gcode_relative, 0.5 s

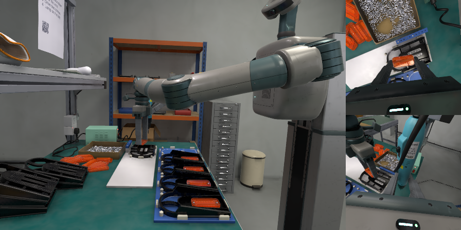R 622 -308 179, 77 29 -58, 35 -94 0, 36. L 636 -111 73, -1 1 -100, -22 -98 0, 76. Base. Camera 531 885 328, -4 -99 -13, -100 3 4

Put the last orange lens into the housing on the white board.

T1 G91 G1 X0.0 Y0.0 Z0.0 A0.0 B0.0 C0.0 S25.7
T2 G91 G1 X-3.6 Y-32.9 Z-21.3 A0.0 B-0.1 C7.9 S71.7
